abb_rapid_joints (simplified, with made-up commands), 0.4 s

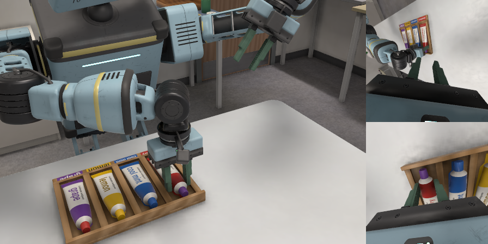R joints 126 4 -97 70 -81 87 -114, 555 22 30, 0 0 -100, 0 -100 0, 36. L joints -45 130 107 85 126 -95 -155, 518 220 270, 0 -58 -81, 39 75 -54, 31. Torso joints 381. Base. Camera 1117 -204 553, -78 35 -51, 43 90 -5
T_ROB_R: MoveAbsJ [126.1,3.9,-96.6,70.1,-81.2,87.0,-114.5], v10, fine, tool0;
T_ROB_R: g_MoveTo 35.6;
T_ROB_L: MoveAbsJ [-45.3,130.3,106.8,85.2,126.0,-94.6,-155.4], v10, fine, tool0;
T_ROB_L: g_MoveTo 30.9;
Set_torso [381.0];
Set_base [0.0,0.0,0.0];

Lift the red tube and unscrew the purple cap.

T_ROB_R: MoveAbsJ [129.2,3.7,-94.9,71.1,-81.2,88.3,-115.1], v100, fine, tool0;
T_ROB_R: g_MoveTo 29.6;
T_ROB_L: MoveAbsJ [-45.3,130.3,106.9,85.3,126.0,-94.6,-155.4], v10, fine, tool0;
